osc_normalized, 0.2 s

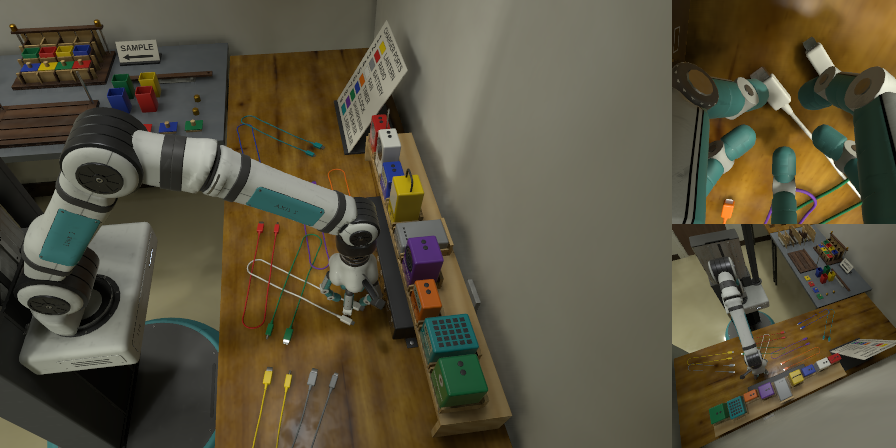R 616 -19 40, -2 -2 -100, -82 57 1, 42, tips 0 -30 146, 28 -9 145, 17 23 146, -17 23 146, -28 -9 146. Base. Camera 514 -504 906, 8 62 -78, 99 -12 1

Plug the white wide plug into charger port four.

[0.000, -0.002, -0.072, 0.000, 0.000, 0.000, 0.43, 0.000, -0.011, 0.007, 0.009, -0.008, 0.006, 0.010, 0.012, 0.006, -0.015, 0.016, 0.007, -0.009, -0.005, 0.006, 0.000, 0.000, 0.000]
